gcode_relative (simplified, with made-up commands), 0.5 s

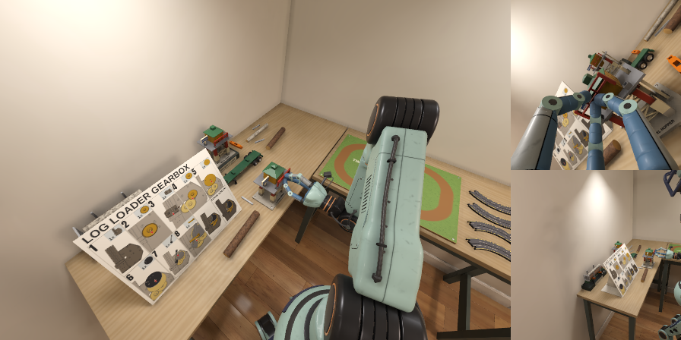R 397 -147 151, 91 42 5, 5 1 -100, 4, tips 0 -17 146, 5 3 146, -7 3 146. Base. Camera 42 174 719, 59 -31 -74, -46 -89 0

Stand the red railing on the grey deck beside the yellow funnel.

G91 G1 X3.2 Y-1.5 Z-4.1 A0.0 B0.0 C0.0 S0.0
